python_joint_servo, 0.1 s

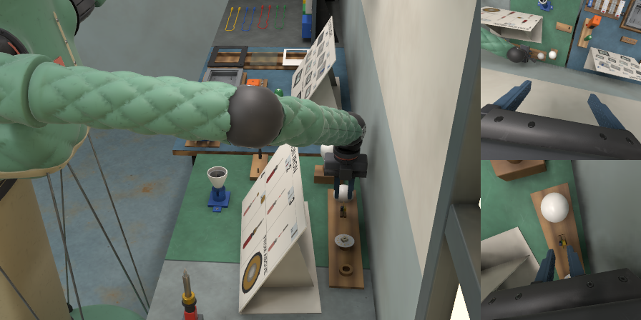R joints 88 7 -120 75 -84 60 -22, 832 107 83, 0 0 -100, 100 -4 0, 24. L joints 123 50 -108 89 110 -98 38, 822 362 639, 0 0 -100, 0 100 0, 110. Torso joints 809. Camera 718 -1155 1037, -11 82 -56, 99 11 -4
right.servo_j([1.541, 0.130, -2.098, 1.307, -1.459, 1.041, -0.377])
right.gripper.move(0.024)
left.servo_j([2.141, 0.865, -1.878, 1.556, 1.922, -1.708, 0.659])
left.gripper.move(0.110)
torso.move(0.809)

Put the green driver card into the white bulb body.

right.servo_j([1.527, 0.123, -2.099, 1.287, -1.461, 1.038, -0.395])
